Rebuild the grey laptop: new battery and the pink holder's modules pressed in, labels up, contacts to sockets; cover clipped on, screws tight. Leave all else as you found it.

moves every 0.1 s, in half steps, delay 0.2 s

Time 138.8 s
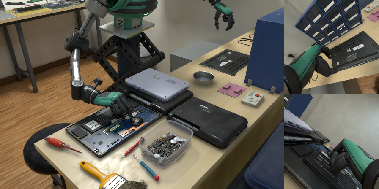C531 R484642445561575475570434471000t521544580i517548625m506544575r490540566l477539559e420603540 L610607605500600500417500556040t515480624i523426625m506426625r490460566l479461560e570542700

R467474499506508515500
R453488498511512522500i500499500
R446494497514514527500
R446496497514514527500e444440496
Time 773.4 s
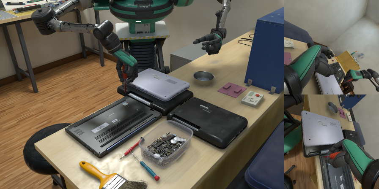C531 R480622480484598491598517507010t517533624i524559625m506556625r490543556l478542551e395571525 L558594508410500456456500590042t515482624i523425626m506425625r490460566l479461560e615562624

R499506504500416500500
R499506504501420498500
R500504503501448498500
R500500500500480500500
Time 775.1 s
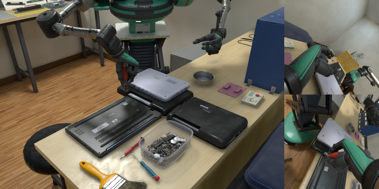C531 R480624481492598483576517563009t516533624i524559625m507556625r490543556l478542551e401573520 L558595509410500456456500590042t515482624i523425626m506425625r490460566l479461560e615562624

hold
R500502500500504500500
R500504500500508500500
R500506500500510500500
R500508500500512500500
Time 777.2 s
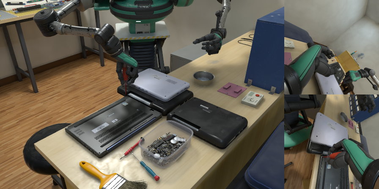C531 R481624481488598486592517537010t515532624i524558625m507556624r490543556l478542551e398572523 L558594509410500456456500590042t515482624i523425626m506425625r490460566l479461560e615562624

R496510499500526500500
hold
R496510502502506501500
Rt506521493i498490496
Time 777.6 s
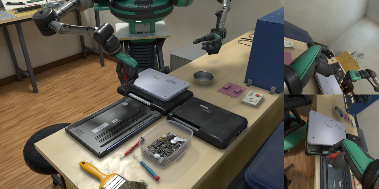C531 R481624481486598488597517520010t514532624i524557625m507557625r490543556l478542551e396572524 L558594509410500456456500590042t515482624i523425626m506425625r490460566l479461560e615562624

hold
R497512500502504501500
R497512500502512501500
R497512500502520501500
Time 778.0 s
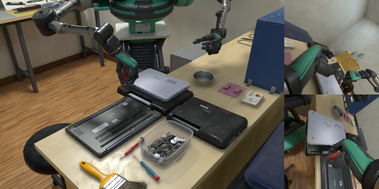C531 R481624481485598489597517519010t514532624i524557625m507557625r490543556l478542551e396572525 L558594509410500456456500590042t515482624i523425626m506425625r490460566l479461560e615562624

R497512500502526501500
R496514499502526501500
R496514499500516500500
R496512502t508522492m499493497
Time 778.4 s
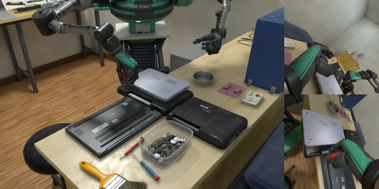C531 R481624481484598491598517505010t513532624i524556625m507557625r490543556l478542551e395572526 L558594509410500456456500590042t515482624i523425626m506425625r490460566l479461560e615562624

R496512502502502501500
hold
R497512500503504500500
R497512500502512501500
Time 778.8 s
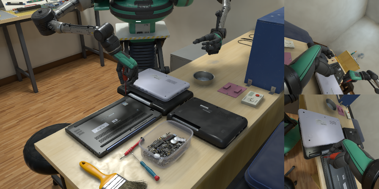C531 R481624481483598491599517500009t513532624i524556625m506557625r490543556l478542551e394572526 L558594509410500456456500590042t515482624i523425626m506425625r490460566l479461560e615562624

R497512500502520501500
R497512500502526501500t509522492
R497512500502526501500
R497512500502518501500
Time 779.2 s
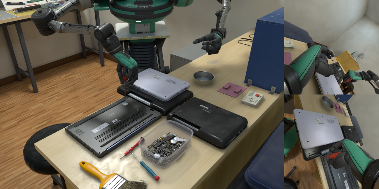C531 R481624481483598493598517491009t513532624i524556625m506557625r490543556l478542551e394572527 L558594509410500456456500590042t515482624i523425626m506425625r490460566l479461560e615562624

hold
Rt510522492
hold
R496512502503498500500
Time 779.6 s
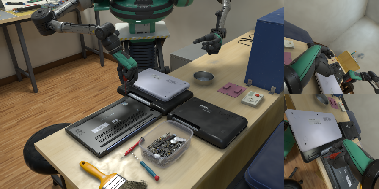C531 R481624481482598495597517481009t513532624i524556625m506557625r490543556l478542551e393572527 L558594509410500456456500590042t515482624i523425626m506425625r490460566l479461560e615562624

R496512502503488500500
R496510502502476501500t511522492
R496510502500468500500
R496510502500466500500
R496510502502468501500e506496492
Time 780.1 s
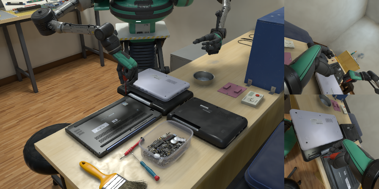C531 R481624481482598493598517490009t514533624i524557625m506557625r490543556l478542551e394572527 L558594509410500456456500590042t515482624i523425626m506425625r490460566l479461560e615562624

R496508502502468501500
R496508502502466501500
R496508502502466501500
R496506502502468501500
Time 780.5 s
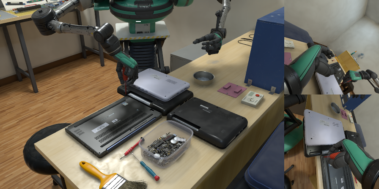C531 R481624481485598489598517514009t515533624i524557625m506556625r490543556l478542551e395571525 L558594509410500456456500590042t515482624i523425626m506425625r490460566l479461560e615562624

R496506502502470501500
R497506500503480500500
R497506500
R497506500502498501500t505521492i497488495m500495498
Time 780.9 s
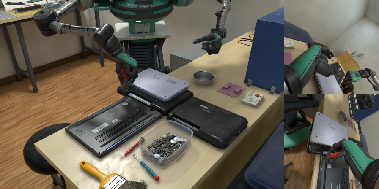C531 R480624481488598486592517536009t518533624i524558625m506556624r490543556l478542551e397572523 L558594509410500456456500590042t515482624i523425626m506425625r490460566l479461560e615562624

hold
hold
R497500500t503519493i498489496m500497498
R497494500t503518494m500497499
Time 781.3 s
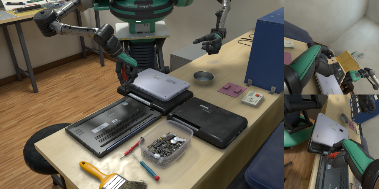C531 R480624481488598486590516540009t519533624i524559625m506555624r490543556l478542551e398572523 L558594509410500456456500590042t515482624i523425626m506425625r490460566l479461560e615562624

R499488502t502518494
R500484500t500512496i498491497m499500500
R500488500
Rt500512496m500500499
